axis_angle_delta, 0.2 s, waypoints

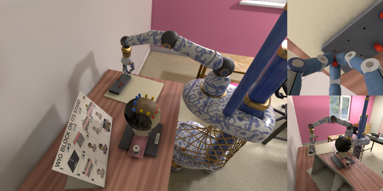R 673 95 79, 0 0 -100, 87 50 0, 5, tips 0 -11 145, 9 5 146, -9 5 145. Base. Camera 48 861 823, 37 -60 -71, -84 -54 2

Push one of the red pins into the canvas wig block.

position: -4.9 3.9 3.0; rotation: -0.24 -0.31 0.92 10.2; gripper: 1.2; thumb: 0.0 1.9 -1.1; index: -2.4 -1.4 -1.9; middle: 2.3 -1.3 -1.7
base: 0.0 -0.1 0.0
